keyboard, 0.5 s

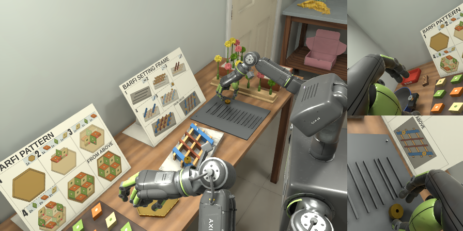R 208 887 1339, 1 100 1, -100 1 3, 37, tips 15 21 124, 24 73 125, 7 73 126, -10 40 66, -21 39 59. L -121 630 517, -47 88 6, 87 47 -15, 60, tips 15 -10 124, 24 -85 126, 6 -84 125, -10 -40 66, -22 -39 60. Base. Camera 932, -4 59 81, 100 7 0

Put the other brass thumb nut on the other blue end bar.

R> f18 x18 thumb 0 6 0 index 0 -5 0 middle 0 -9 0 L> s1 x1
